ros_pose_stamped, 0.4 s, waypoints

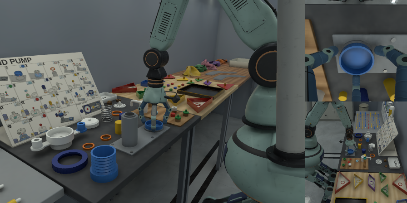R 326 32 30, -1 0 -100, 50 86 0, 78, tips 0 -47 146, 41 24 146, -40 24 146. Base. Camera -79 701 376, 50 -81 -31, -84 -54 4
pose: {position: {x: 0.3259, y: 0.0317, z: 0.0298}, orientation: {x: -0.261, y: -0.965, z: -0.001, w: 0.005}}
gripper: {position: 0.0783}
thumb: {thumb_x: 0.0000, thumb_y: -0.0470, thumb_z: 0.1465}
index: {index_x: 0.0414, index_y: 0.0240, index_z: 0.1464}
middle: {middle_x: -0.0401, middle_y: 0.0237, middle_z: 0.1463}
base: {forward: 0.0000, left: 0.0000, turn_left: 0.000}

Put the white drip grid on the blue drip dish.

pose: {position: {x: 0.3259, y: 0.0317, z: 0.0418}, orientation: {x: -0.255, y: -0.967, z: 0.001, w: 0.002}}
gripper: {position: 0.0802}
thumb: {thumb_x: 0.0000, thumb_y: -0.0486, thumb_z: 0.1465}
index: {index_x: 0.0414, index_y: 0.0236, index_z: 0.1465}
middle: {middle_x: -0.0416, middle_y: 0.0249, middle_z: 0.1463}
base: {forward: -0.0007, left: -0.0002, turn_left: 0.000}
